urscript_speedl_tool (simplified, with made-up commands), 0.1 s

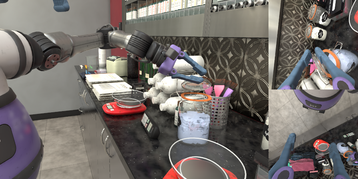R -158 -52 348, 0 100 0, 42 0 91, 100. L 202 120 617, 89 44 -11, -43 76 -49, 12. Camera 354, 0 26 97, 100 -1 0

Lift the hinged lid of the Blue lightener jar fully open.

right: speedl(in_tool([0.000, 0.000, 0.000, 0.00, 0.00, 0.00]), a=5)
right: rq_move(0)
left: speedl(in_tool([-0.040, -0.152, -0.042, 0.05, -0.02, -1.09]), a=5)
left: rq_move(224)
